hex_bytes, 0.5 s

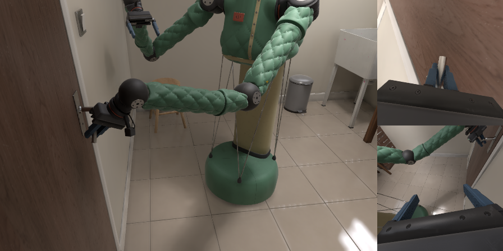R -201 274 1290, 37 60 -70, -87 -4 -49, 110. L -312 464 719, -72 69 1, -56 -58 -59, 16. Camera 1422, 0 51 86, 100 0 0

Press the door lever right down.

8077F68018008008000007C686B8787F082D7EAFFF
